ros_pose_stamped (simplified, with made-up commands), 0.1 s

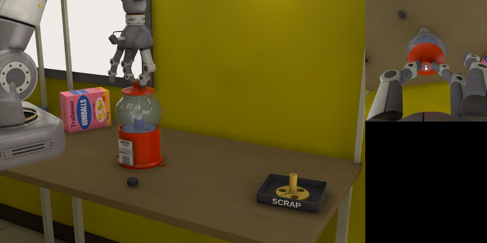R 535 200 273, 0 0 -100, -13 99 0, 19, tips 0 -22 175, 30 94 176, 0 20 177, -30 94 176. Camera -275 -1084 591, 58 76 -29, 79 -61 -1
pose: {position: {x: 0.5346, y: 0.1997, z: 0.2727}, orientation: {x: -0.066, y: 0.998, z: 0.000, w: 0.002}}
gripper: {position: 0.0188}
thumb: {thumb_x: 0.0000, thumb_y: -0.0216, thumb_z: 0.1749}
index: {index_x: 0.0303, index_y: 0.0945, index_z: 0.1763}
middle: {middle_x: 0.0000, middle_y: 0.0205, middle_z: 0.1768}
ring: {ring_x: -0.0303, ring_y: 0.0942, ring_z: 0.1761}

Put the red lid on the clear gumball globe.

pose: {position: {x: 0.5338, y: 0.2003, z: 0.2716}, orientation: {x: -0.071, y: 0.998, z: 0.000, w: 0.002}}
gripper: {position: 0.0151}
thumb: {thumb_x: 0.0000, thumb_y: -0.0227, thumb_z: 0.1750}
index: {index_x: 0.0303, index_y: 0.0945, index_z: 0.1762}
middle: {middle_x: 0.0000, middle_y: 0.0215, middle_z: 0.1768}
ring: {ring_x: -0.0303, ring_y: 0.0942, ring_z: 0.1760}
